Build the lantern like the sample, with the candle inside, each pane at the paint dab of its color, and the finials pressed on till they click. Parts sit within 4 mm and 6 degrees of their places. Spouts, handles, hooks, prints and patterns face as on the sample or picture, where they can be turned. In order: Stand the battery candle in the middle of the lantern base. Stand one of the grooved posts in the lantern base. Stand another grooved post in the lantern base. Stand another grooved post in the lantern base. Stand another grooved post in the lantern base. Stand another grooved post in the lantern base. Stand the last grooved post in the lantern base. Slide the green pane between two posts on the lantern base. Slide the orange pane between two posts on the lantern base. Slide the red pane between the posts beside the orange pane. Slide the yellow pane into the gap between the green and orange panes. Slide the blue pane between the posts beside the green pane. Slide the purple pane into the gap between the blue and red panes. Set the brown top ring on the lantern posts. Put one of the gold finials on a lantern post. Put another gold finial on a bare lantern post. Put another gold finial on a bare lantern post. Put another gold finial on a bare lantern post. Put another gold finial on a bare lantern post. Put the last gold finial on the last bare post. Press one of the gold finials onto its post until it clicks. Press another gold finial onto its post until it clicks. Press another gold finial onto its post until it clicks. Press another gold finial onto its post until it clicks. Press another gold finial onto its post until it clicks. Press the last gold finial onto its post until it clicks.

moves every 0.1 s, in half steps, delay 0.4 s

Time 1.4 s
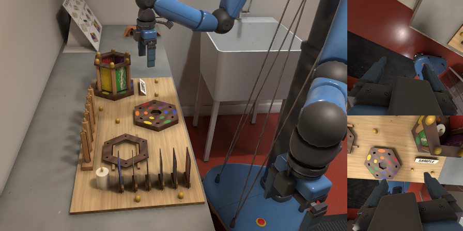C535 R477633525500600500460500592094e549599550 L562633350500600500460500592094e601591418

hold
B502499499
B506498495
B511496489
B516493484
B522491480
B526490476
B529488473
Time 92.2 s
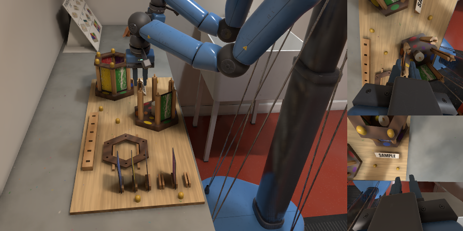C535 R480632573486599506462489592023e559604542 L474640494498599513599501514023e548595450

L522518385
L522518383
L522518383
R502502501 L520518384
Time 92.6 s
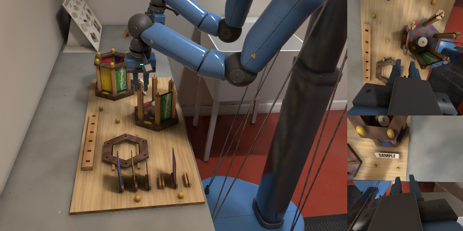C535 R480632573486599506462489592023e559605542 L477640475498599514599500514023e554599441

L520516384
L520516384
L522518383
L520516389
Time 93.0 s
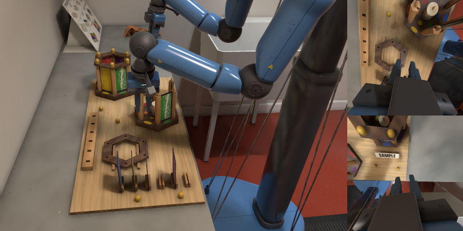C535 R480632573486599506462489592023e559604542 L481644449498599514599500514023e562602433

L519516398500502500500
L515512419
L509508446
L504504472
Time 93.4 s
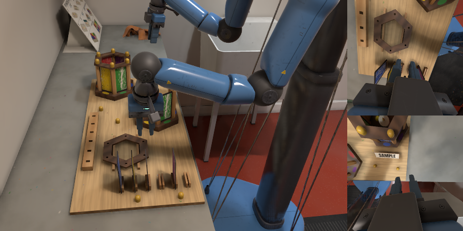C535 R480632573486599506462489592023e559604542 L485647424498599514599500514023e566603427

L504502491
hold
hold
hold
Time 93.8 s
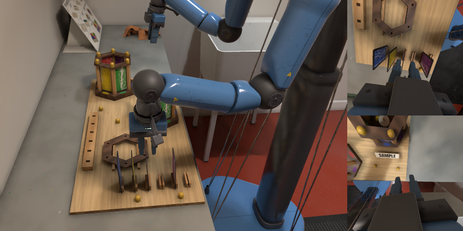C535 R480632573486599506462489592023e559604542 L486649411498599515599500513023e566603424

L503516499
L503534499
L503554499
L503566499
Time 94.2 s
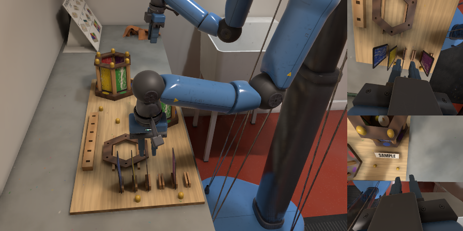C535 R480632573486599506462489592023e559604542 L487649411498599514599500513023e566603424

L504558501
L503540502499500502477
L502522501
L503508499
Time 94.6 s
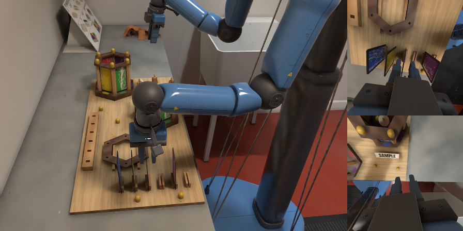C535 R480632573486599506462489592023e559604542 L487660410498599514599500513023e567603425

hold
hold
L502500501
hold
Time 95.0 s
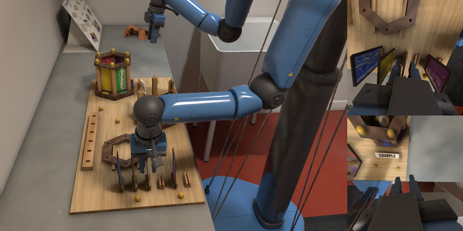C535 R480632573486599506462489592023e559604542 L487666411498599514599500513023e567603425

hold
hold
L503486499
L503470499
L502454501
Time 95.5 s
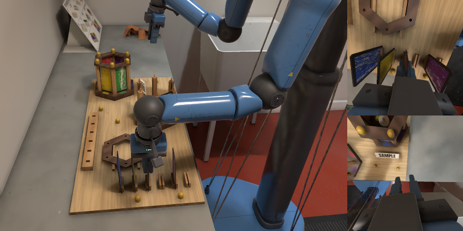C535 R480632573486599506462489592023e559604542 L487666411498599514599500513006e567603425

L502440501
L502420501499500502500
L501406506498496503500
L500408519499488504500
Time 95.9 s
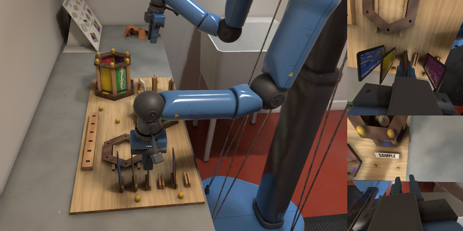C535 R480632573486599506462489592023e559604542 L487660411498599514599501513006e568603425

L498420537499480504500
L495440559499466504500
L494458579499454504500
L493472591502446501500
